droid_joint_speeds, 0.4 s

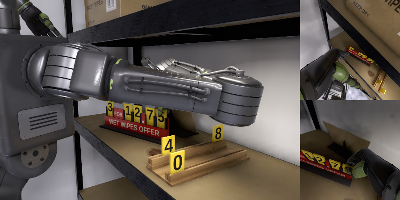R joints 70 62 -69 126 55 -60 82, 473 -151 113, 7 47 -88, 100 -9 3, 0, tips 15 38 124, 24 53 125, 6 53 125, -10 42 56, -22 42 51. L joints 136 68 -66 133 121 -93 136, 270 155 385, 15 -76 -63, -75 -50 43, 96, tips 15 12 123, 21 -106 124, 4 -106 125, -13 -107 122, -28 -104 102. Torso joints 463. Base. Camera -258 -628 318, 79 58 -18, 59 -81 -1

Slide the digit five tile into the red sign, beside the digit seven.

[0.00, 0.00, 0.00, 0.00, 0.00, -0.01, 0.00, 0.92, -0.005, -0.057, 0.018, 0.006, 0.035, 0.010, 0.002, 0.035, 0.013, 0.000, 0.000, 0.000, 0.000, 0.000, 0.000, 0.00, 0.00, 0.00, 0.00, 0.00, 0.00, 0.00, 0.00, 0.000, 0.000, 0.000, 0.000, 0.000, 0.000, 0.000, 0.000, 0.000, 0.000, 0.000, 0.000, 0.000, 0.000, 0.000, 0.000, 0.000, 0.000, 0.000]
